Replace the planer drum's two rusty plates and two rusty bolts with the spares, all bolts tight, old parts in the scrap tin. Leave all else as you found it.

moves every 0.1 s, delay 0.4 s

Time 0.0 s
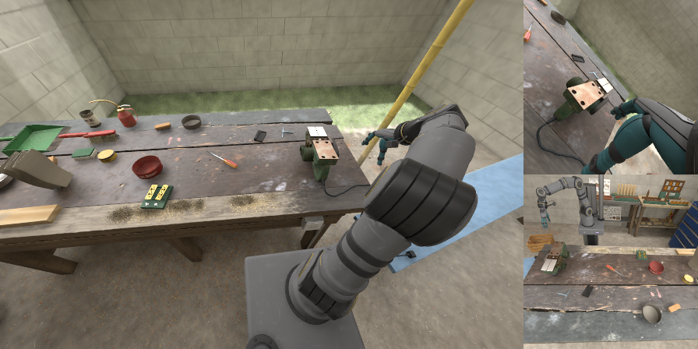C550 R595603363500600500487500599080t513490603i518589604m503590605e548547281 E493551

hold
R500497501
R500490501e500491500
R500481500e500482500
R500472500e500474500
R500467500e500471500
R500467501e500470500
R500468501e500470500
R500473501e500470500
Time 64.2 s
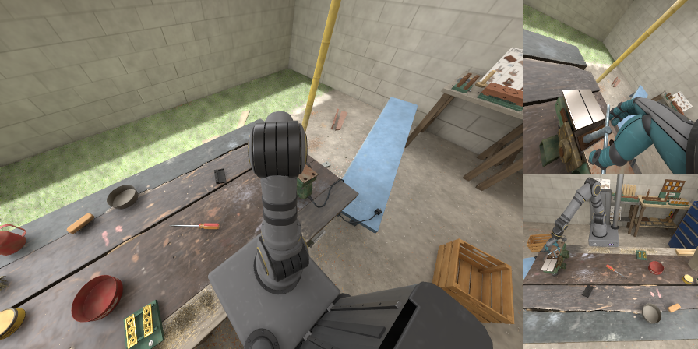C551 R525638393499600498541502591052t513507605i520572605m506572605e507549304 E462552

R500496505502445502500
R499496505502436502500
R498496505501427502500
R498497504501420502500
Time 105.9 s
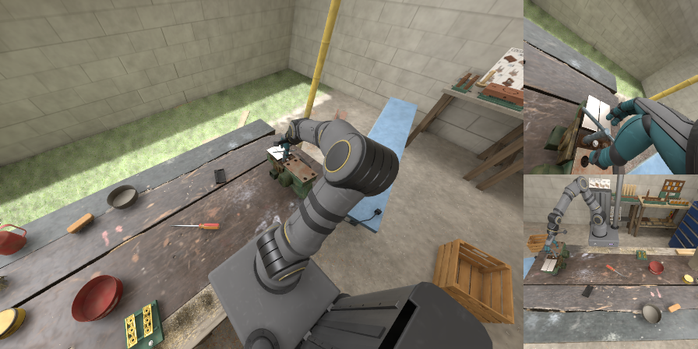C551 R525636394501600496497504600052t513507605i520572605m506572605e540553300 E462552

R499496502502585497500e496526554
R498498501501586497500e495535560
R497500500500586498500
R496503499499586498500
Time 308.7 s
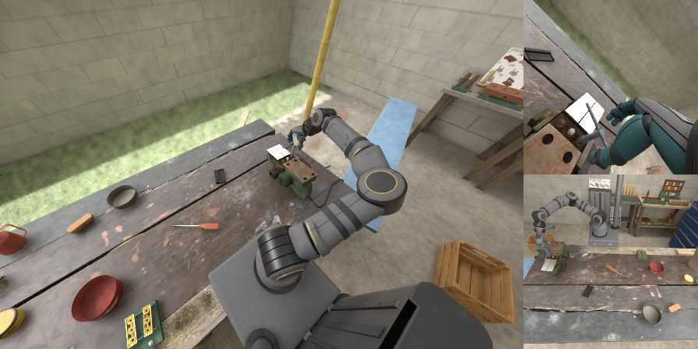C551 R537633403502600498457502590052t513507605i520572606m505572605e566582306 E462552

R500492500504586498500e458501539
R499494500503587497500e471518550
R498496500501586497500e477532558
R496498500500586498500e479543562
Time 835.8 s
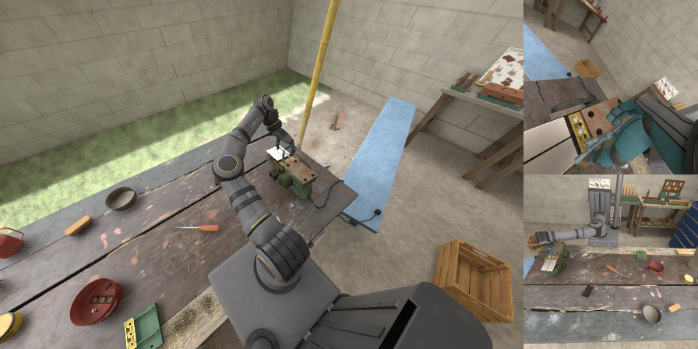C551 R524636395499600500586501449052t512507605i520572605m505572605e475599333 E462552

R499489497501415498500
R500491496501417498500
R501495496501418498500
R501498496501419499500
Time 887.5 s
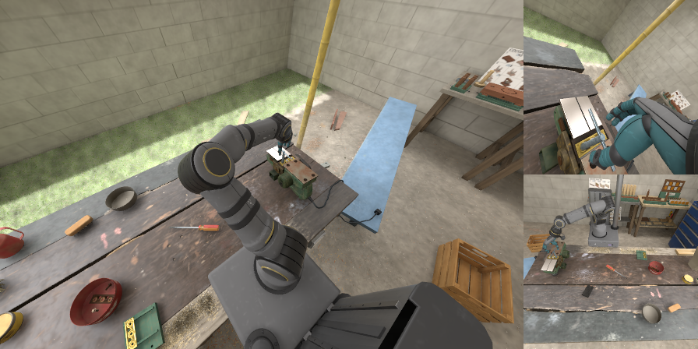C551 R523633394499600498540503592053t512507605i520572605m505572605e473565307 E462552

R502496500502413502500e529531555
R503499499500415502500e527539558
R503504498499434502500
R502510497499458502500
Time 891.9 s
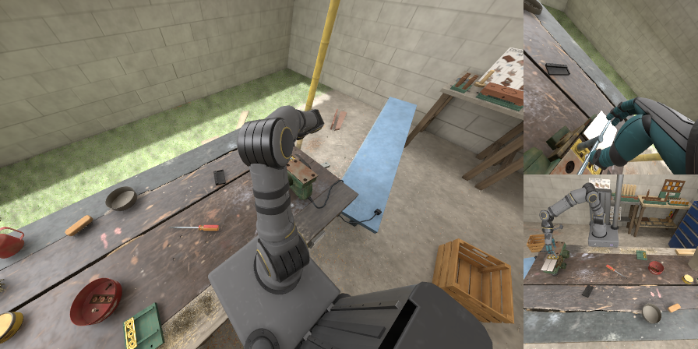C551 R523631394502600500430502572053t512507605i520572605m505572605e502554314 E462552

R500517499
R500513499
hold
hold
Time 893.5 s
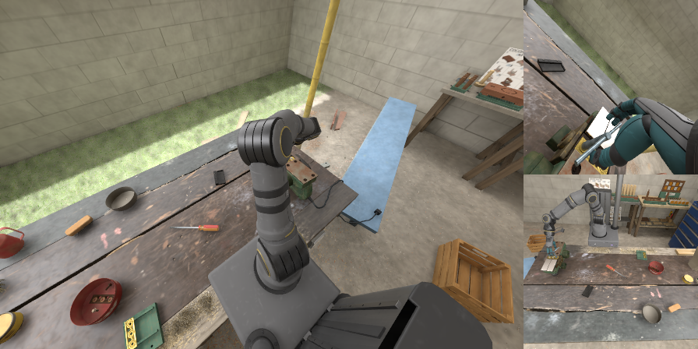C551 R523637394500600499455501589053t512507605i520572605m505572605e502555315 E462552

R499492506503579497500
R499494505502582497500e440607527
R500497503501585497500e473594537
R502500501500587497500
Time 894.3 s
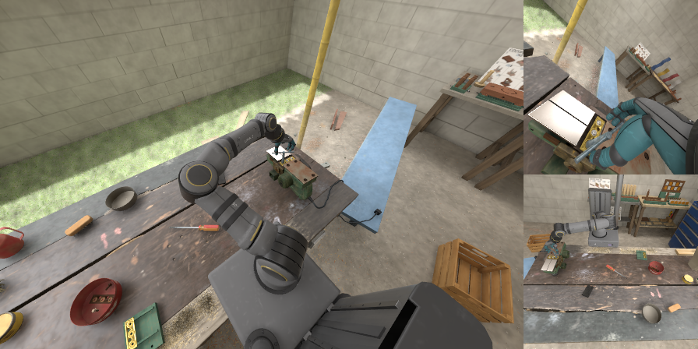C551 R523637395497600500594503534053t512507605i520572605m505572605e461587314 E462552

R502499498498509499500
R499498499499470500500
R498496500499440500500e457488458
R497492500500424500500e455477448
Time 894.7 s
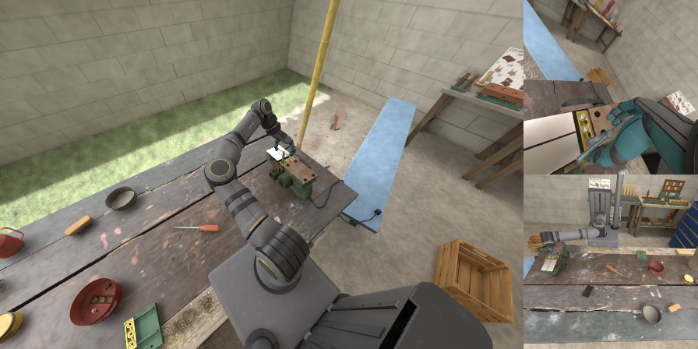C551 R524637395499600501588501453053t512507605i520572605m505572605e471599330 E462552

R497490499500417499500e465462445
R498488498500415498500e483442447
R499489497501415498500e509419452
R500490496501416498500e541402459
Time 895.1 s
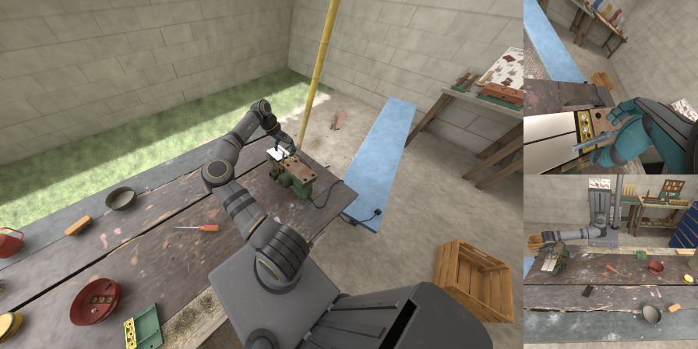C551 R524637395499600501597501477053t512507605i520572605m505572605e469598328 E462552

R501494496501417498500
R501497496501418498500
R501498497501418499500e607433490
R500495498502417499500
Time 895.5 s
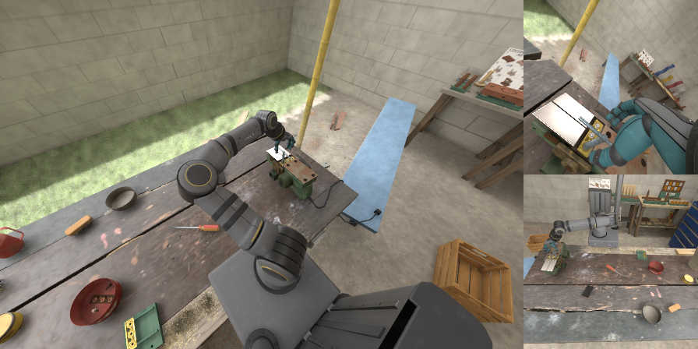C551 R523633395498600500580502560053t512507605i520572605m505572605e462584313 E462552

R500492500504415500500
R500492501504414501500e541512540
R501494500503413502500e530526553
R502498499501413502500e527537558
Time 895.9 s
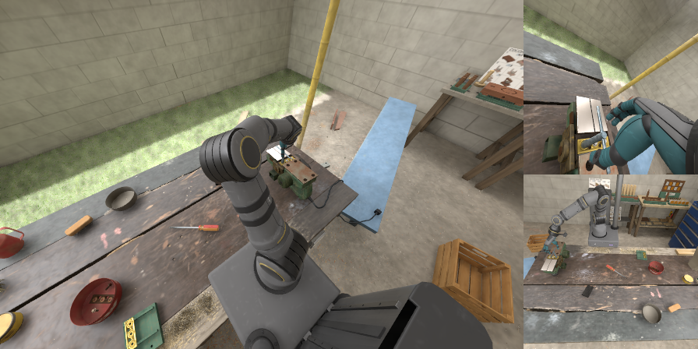C551 R523634393499600496507504600053t512507605i520572605m505572605e487555306 E462552

R503502498500424503500
R503507497499448502500
R502512498
R501516498
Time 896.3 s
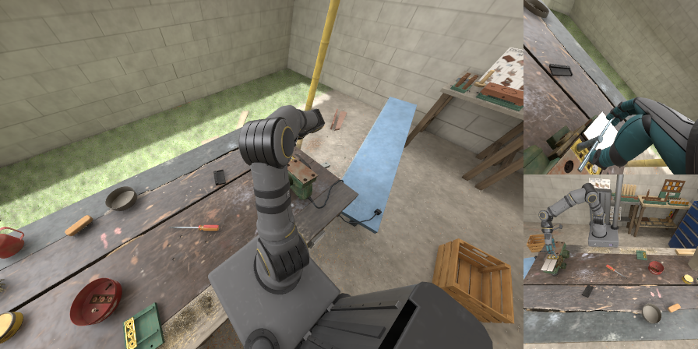C551 R523632394502600500427502569053t512507605i520572605m505572605e502555315 E462552

R500516500499508501500
R499512500500533501500
R498506501500558500500e480472467
R498502501500574500500e475465454
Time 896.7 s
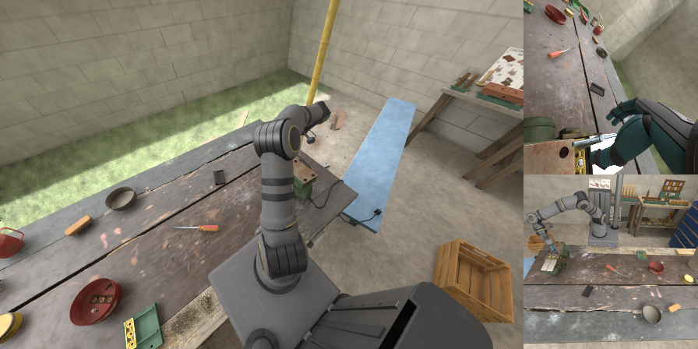C551 R523633393501600501402501520053t512507605i520572605m505572605e508564327 E462552

R498500501500582500500
R499500501500585501500
R500501500500585501500e463485457
R500502500500583500500
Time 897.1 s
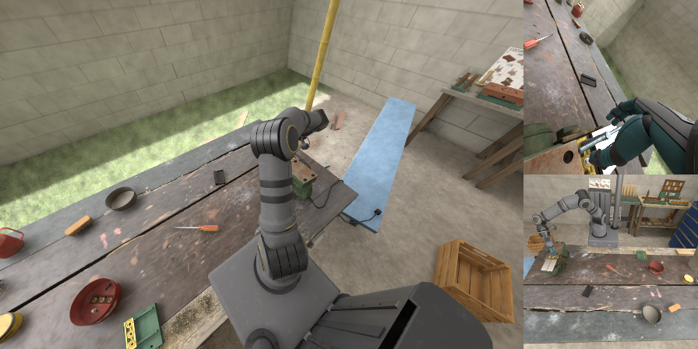C551 R523637393501600500414500551053t512507605i520572605m505572605e507562325 E462552

R500500502501581499500
R500497505503579498500
R500493507504579497500
R499492506503580497500e421607520
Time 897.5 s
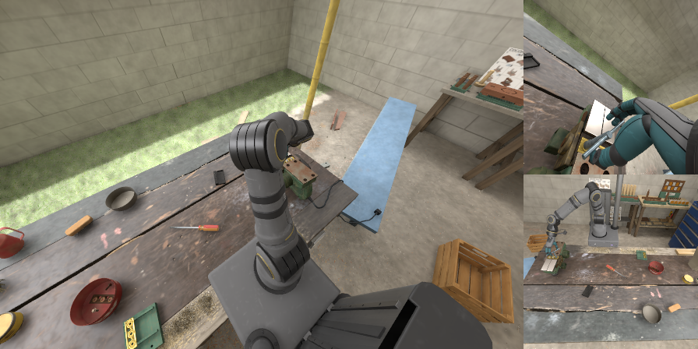C551 R523638394500600498484502599053t512507605i520572605m505572605e499553311 E462552

R500495504502583497500e453603530
R501498502500585497500e486586541
R503501501500587497500
R504502499499587497500
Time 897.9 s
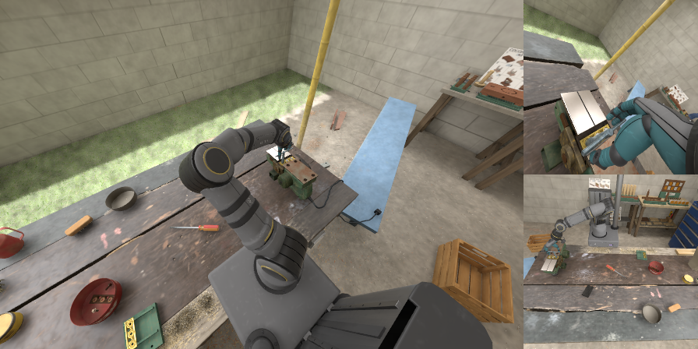C551 R524638394498600498562503579053t512507605i520572605m505572605e472567309 E462552

R504502498498583498500
R504500497498562498500
R503499497498538499500e531507526
hold
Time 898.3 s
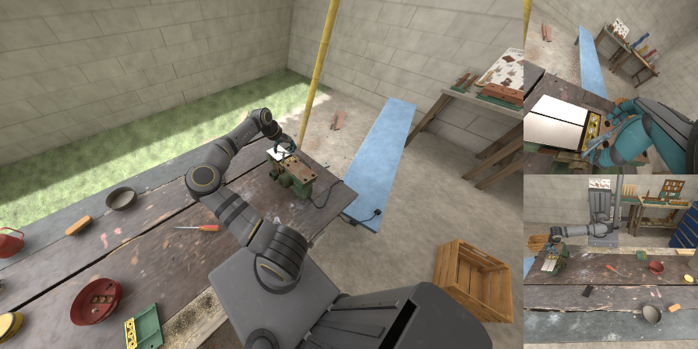C551 R524637395498600501600502504053t512507605i520572605m505572605e462594319 E462552

hold
R500500500
hold
R500500500500500500500
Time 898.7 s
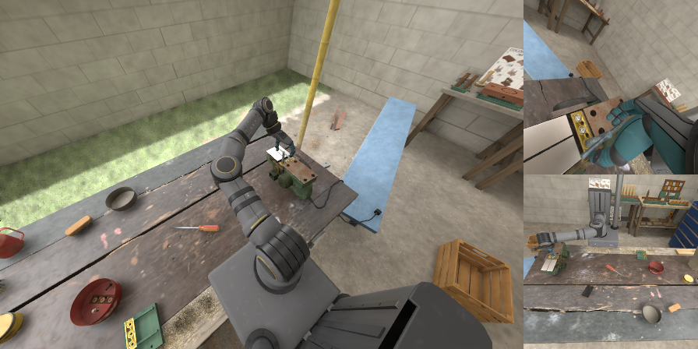C551 R524638395500600500583500444053t512507605i520572605m505572605e474599333 E462552

R500500500500496500500
R499499501500475500500
R498497501500451500500
R497494501500430500500e453483452
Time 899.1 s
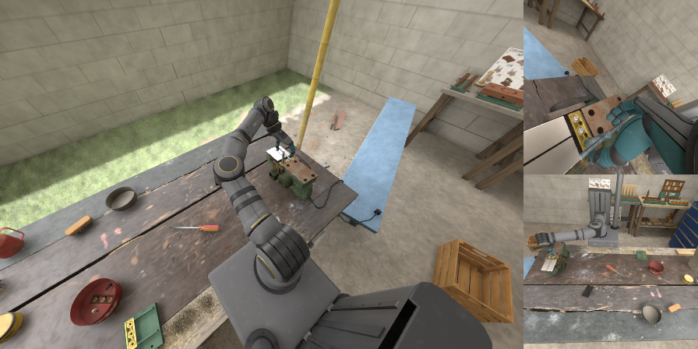C551 R524638395500600500581500441053t512507605i520572605m505572605e476600334 E462552

R497491499500420499500e457471445
R498489498500416499500e470455444
R499488497501415498500e492433448
R500489497501415498500e521412455
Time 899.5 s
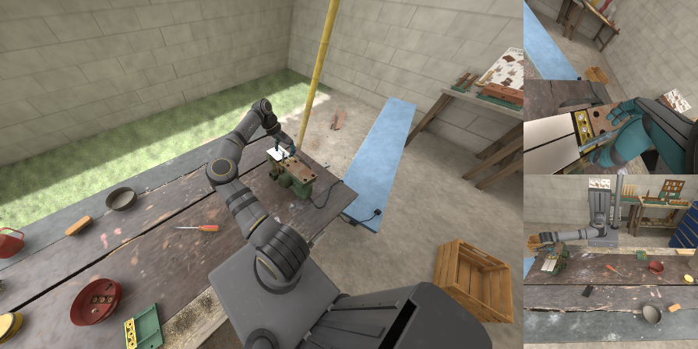C551 R524637395499600500594501465053t512507605i520572605m505572605e472599331 E462552

R500491496501417498500
R501495496501418498500
R500498496501419499500
R500497497502418499500e602446496
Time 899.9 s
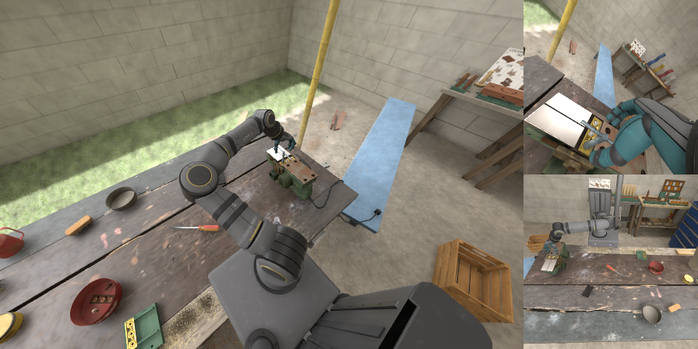C551 R523634395498600500587502549053t512507605i520572605m505572605e461588315 E462552

R500493499503416500500
R500491500504414500500
R501493501504413501500
R502496500502413502500e529531556
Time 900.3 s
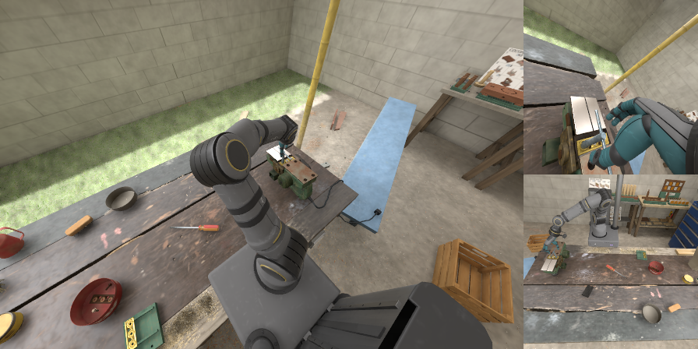C551 R523634393499600496520504598053t512507605i520572605m505572605e482558306 E462552

R503499499501415502500e527539558
R503504497499433502500
R502510497499458502500
R502515497
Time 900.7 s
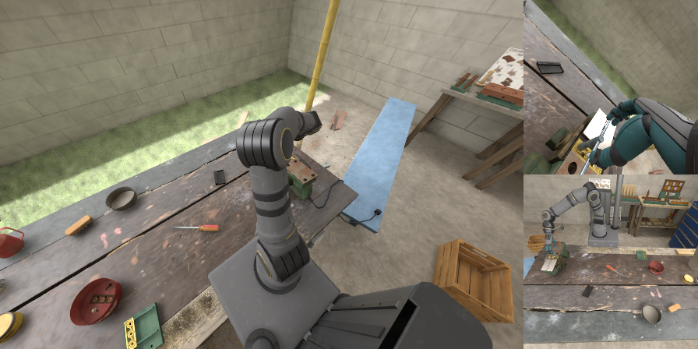C551 R523632394502600499437502578053t512507605i520572605m505572605e502553312 E462552

R501518499
R500515500
R500510500
hold
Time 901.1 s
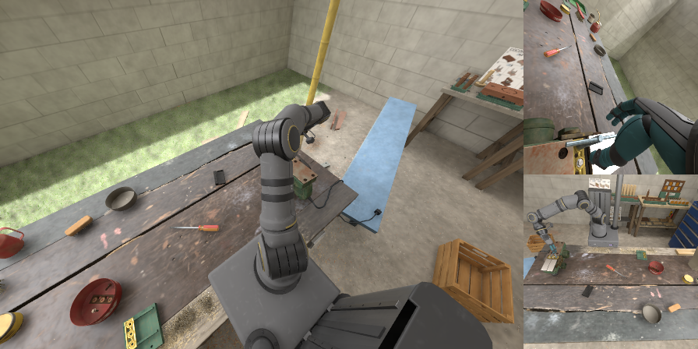C551 R523633393501600501403501522053t512507605i520572605m505572605e508563326 E462552

hold
hold
hold
R499500501500516500500
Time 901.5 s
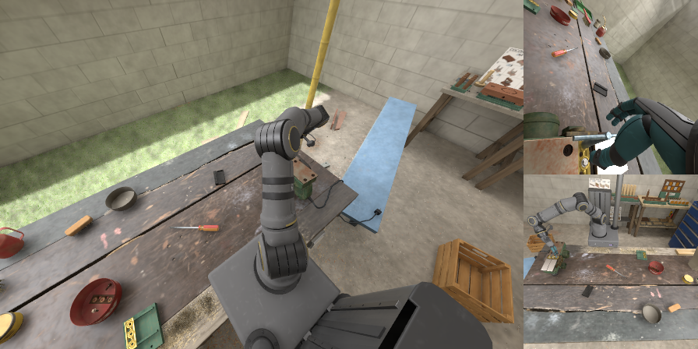C551 R524637393500600501402500519053t512507605i520572605m505572605e509566329 E462552

R498500501500533500500
R498499501500547501500e484476472
R498499500500554501500
R499499500500556501500
R499499501500557500500
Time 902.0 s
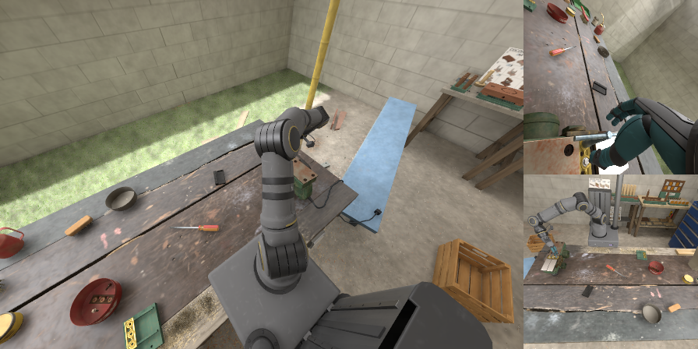C551 R524638393500600500403500525053t512507605i520572605m505572605e509565329 E462552

R499500501500557500500
R499500501500557500500e480485467
R499500501500557500500
R500500501500557500500
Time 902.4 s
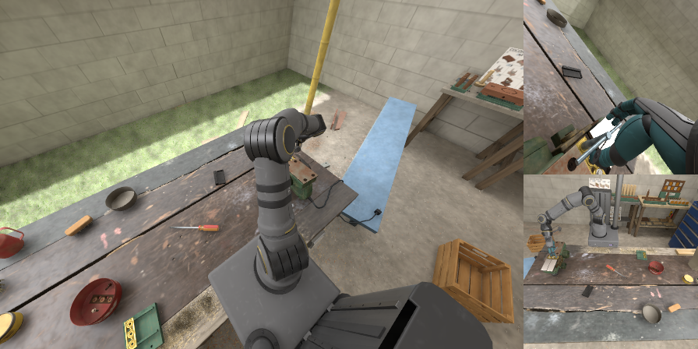C551 R523637393500600500430500572053t512507605i520572605m505572605e504558320 E462552

R500500502500557499500e446514488
R500499503501557499500
R499497504502556499500
R499496504502556498500
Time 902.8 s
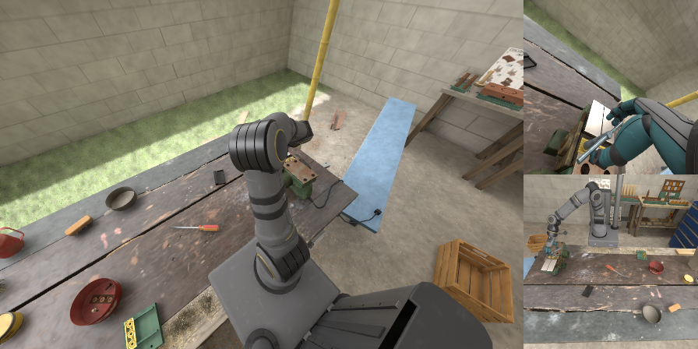C551 R523638394500600499483501599053t512507605i520572605m505572605e499553310 E462552

R500496504501557498500e426582513
R500497503501557498500e444584518
R501499503501558499500
R501500501501558499500
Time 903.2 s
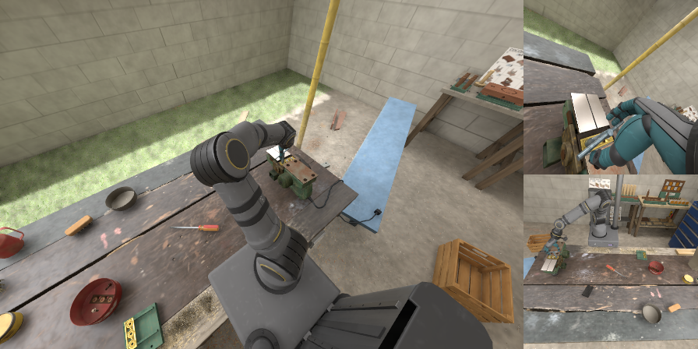C551 R523638394499600499541502591053t512507605i520572605m505572605e481559307 E462552

R502501501500558499500
R502501500500558499500
R503501500500558499500e521532538
R503500500500558499500
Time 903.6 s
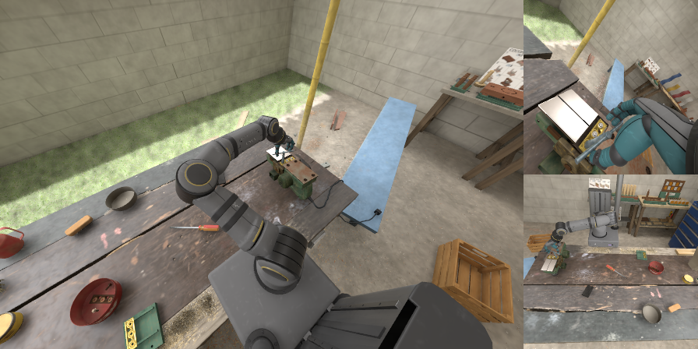C551 R523637395499600500585501553053t512507605i520572605m505572605e462582312 E462552

R503500499500558500500
R502500499500555500500
R502499499499541500500
R501499499
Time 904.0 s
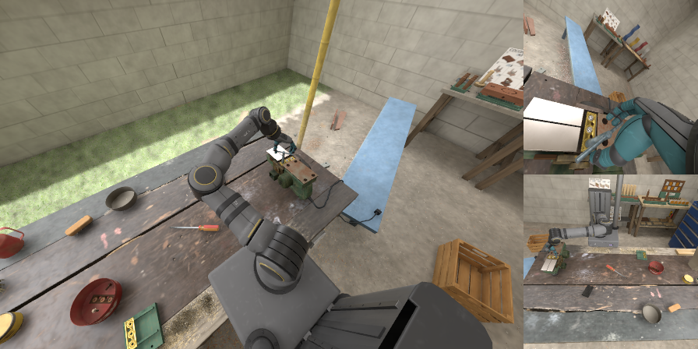C551 R524637395500600501600500496053t512507605i520572605m505572605e463596321 E462552

hold
hold
hold
hold
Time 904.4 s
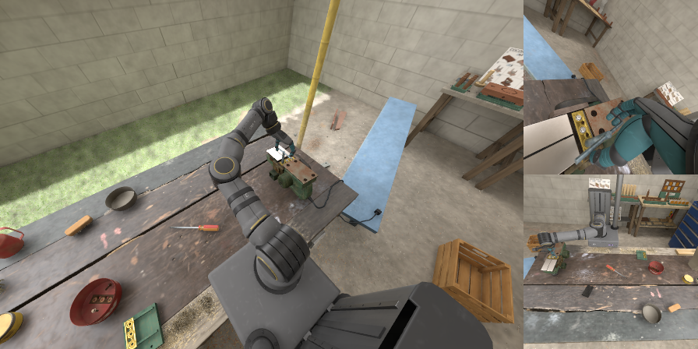C551 R524637395500600500584500446053t512507605i520572605m505572605e473599332 E462552

R500499501501475500500e478500484
R499498501501450500500
R497495500500429500500e450485450
R497491499500419499500e456471444
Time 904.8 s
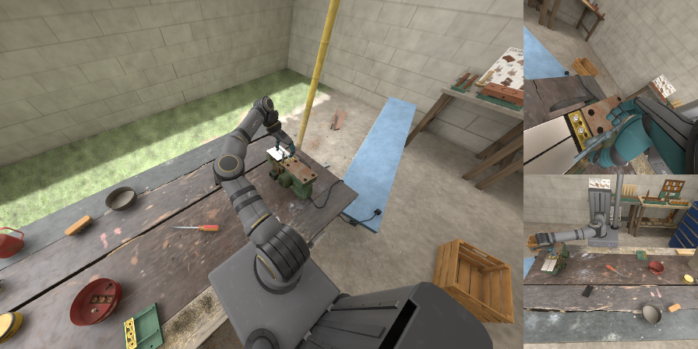C551 R524637394500600500581500441053t512507605i520572605m505572605e476599334 E462552

R498489498500415498500e471455445
R499488498501414498500e492433448
R499489497501415498500
R500491496501417498500
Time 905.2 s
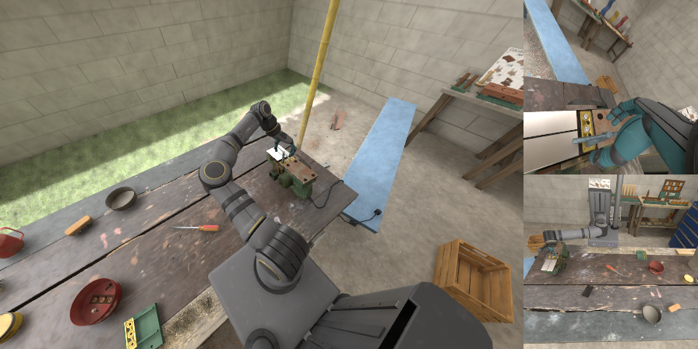C551 R524637395498600501599502485053t512507605i520572605m505572605e468598327 E462552

R501495495501419498500
R501498496501419498500e608417482
R500497497502418499500e601447496
R500494499503416499500
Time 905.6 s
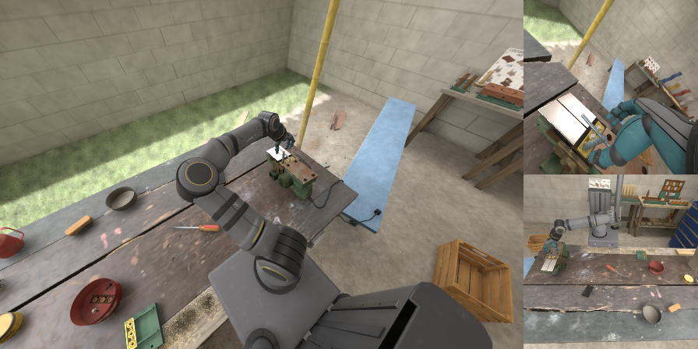C551 R523633395498600499574502568053t512507605i520572605m505572605e463581312 E462552

R500492500504414500500
R501493501503413501500
R502496500502413502500e529531556
R503499499500415502500e527540558
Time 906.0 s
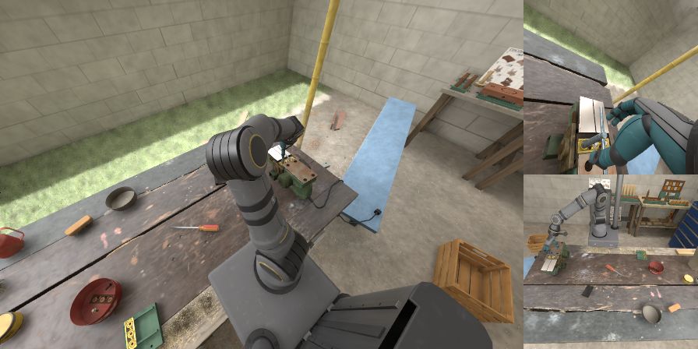C551 R523634393500600496499504600053t512507605i520572605m505572605e489554306 E462552

R503505497499434503500
R502510497499458502500
R502515497499480502500
R501518498
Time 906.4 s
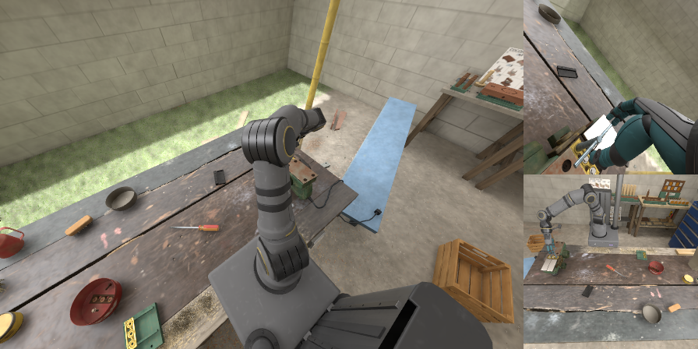C551 R523631394502600500421502562053t512507605i520572605m505572605e504555316 E462552

R500515499
hold
hold
hold
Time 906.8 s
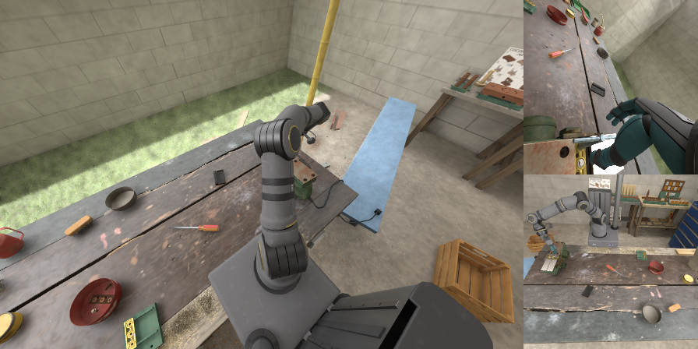C551 R524634393500600501402500520053t512507605i520572605m505572605e509564328 E462552

hold
R499500501500516500500
R499500501500533500500
R498499501500547500500e483475473
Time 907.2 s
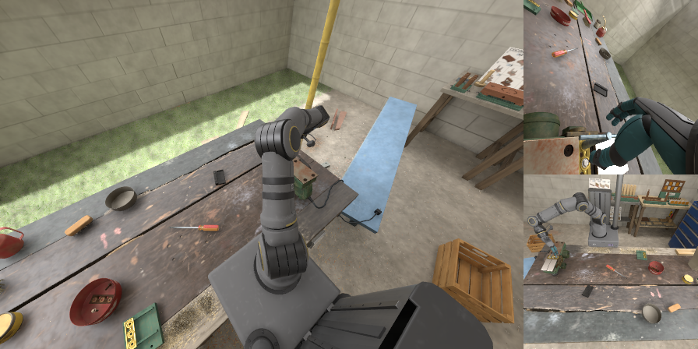C551 R524637393500600500402500519053t512507605i520572605m505572605e509566329 E462552

R499500500500554500500
R499500500500556500500
R499500501500557500500
R499499501500557500500
R499499501500557500500e481485466
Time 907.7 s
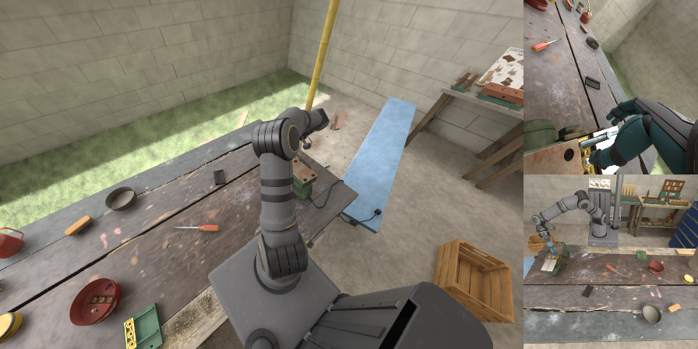C551 R523637393500600500409500542053t512507605i520572605m505572605e507562325 E462552

R499500501500557500500
R500500502500557500500
R500500502501557500500e446514488
R500499503501557499500
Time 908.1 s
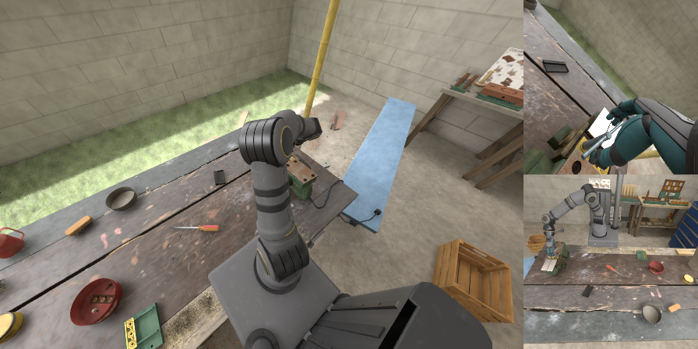C551 R523638394500600500448500585053t512507605i520572605m505572605e502555315 E462552

R499498504502557499500
R499496504502557498500
R500496504502557498500
R500497503501557498500
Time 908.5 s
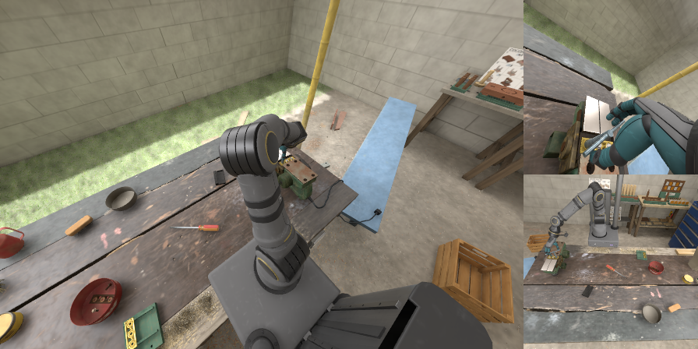C551 R523638393499600498505502600053t512507605i520572605m505572605e493553307 E462552

R501498502500557499500
R501500501500558499500e484566527
R502500501500558499500
R502501501500558499500
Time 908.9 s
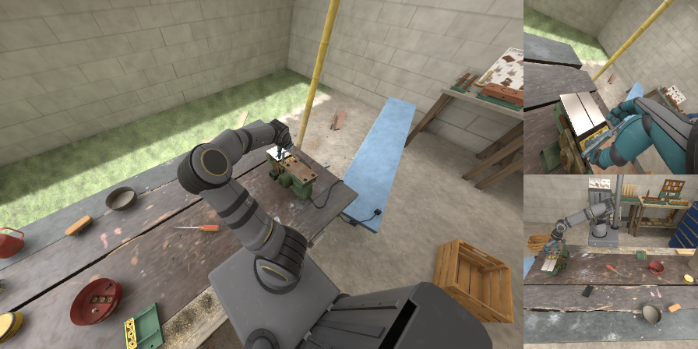C551 R523638394499600499560501580053t512507605i520572605m505572605e469570309 E462552

R503501500500558499500
R503500500500558499500
R503500499500558499500e536515539
R503500499500555499500
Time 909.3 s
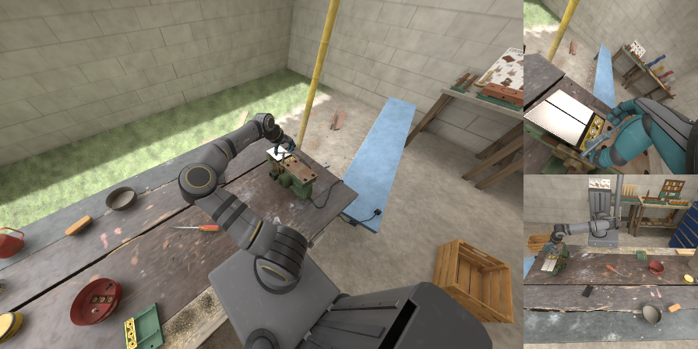C551 R523637395499600500594501533053t512507605i520572605m505572605e461591316 E462552

R502500498500541500500
hold
hold
hold
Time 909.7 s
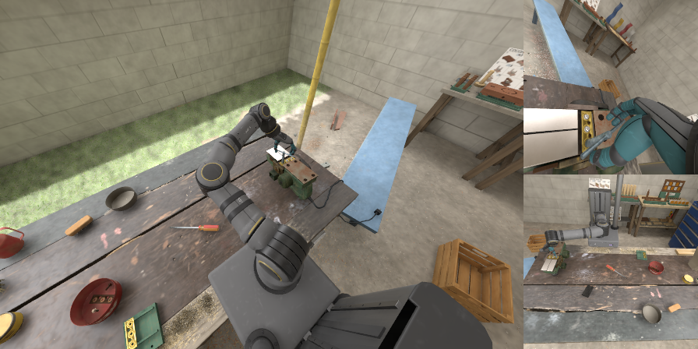C551 R524637395500600500596500474053t512507605i520572605m505572605e468598327 E462552

Rt501500500
hold
R500499501500498500500
R499499501500478500500m501500500e481502486
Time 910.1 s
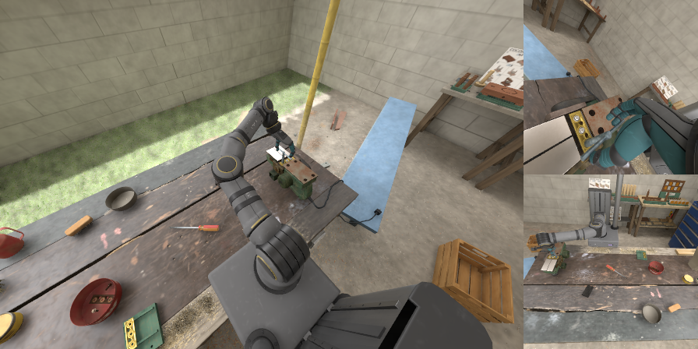C551 R524638394500600501582500442053t512506605i520572605m505572605e475600334 E462552

R498498501500453500500
R497495501500432500500
R497491500500421499500e456473445
R498489499500416499500m499500500e470455445
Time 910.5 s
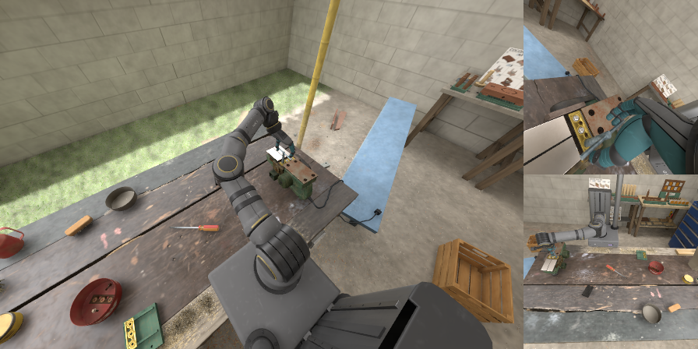C551 R524638394500600500581500442053t513506605i520572605m505572605e475600334 E462552

R499489498500415498500e490435448
R500489497501416498500e517415454
R500491496501419498500
R501495496501420498500
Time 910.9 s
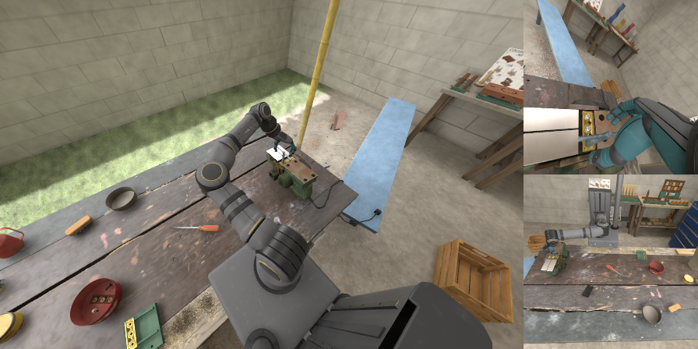C551 R524637395498600500600502493053t513506605i520572605m506572605e465596323 E462552

R500498496501420498500
R500497497502419499500e604439493
R500494499503417500500
R500491500504415500500
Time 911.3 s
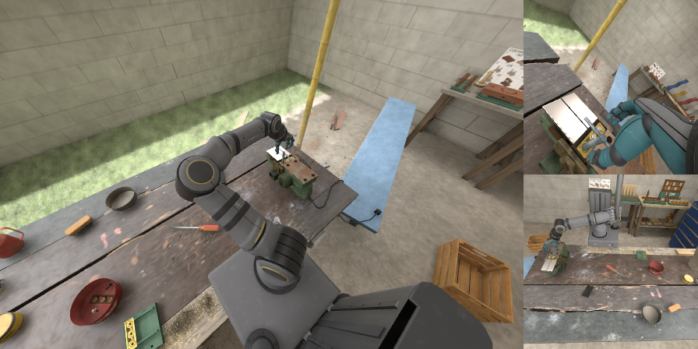C551 R523633395498600499568502573053t513506605i520572605m505572605e466574309 E462552

R501492500504413501500e537516544
R502495500502413502500
R503499499501413502500
R503504498499429502500
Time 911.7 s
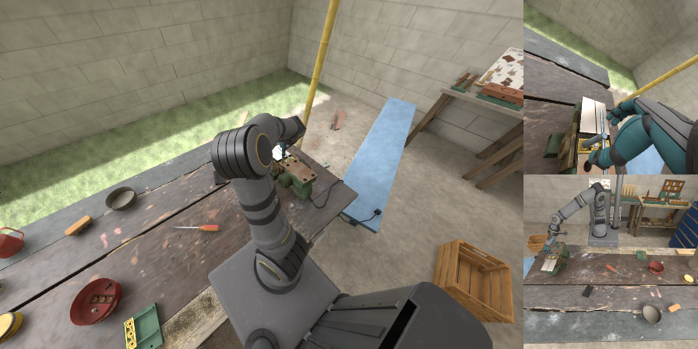C551 R523634393500600497492503600053t513506605i520572605m505572605e494552307 E462552

R503509497499453502500
R502514497
R501517498
R500516499
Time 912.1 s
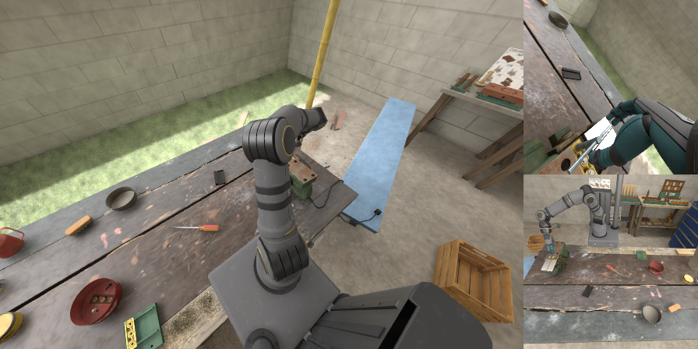C551 R523632394502600501417501556053t513506605i520572605m505572605e505558320 E462552

hold
hold
hold
hold
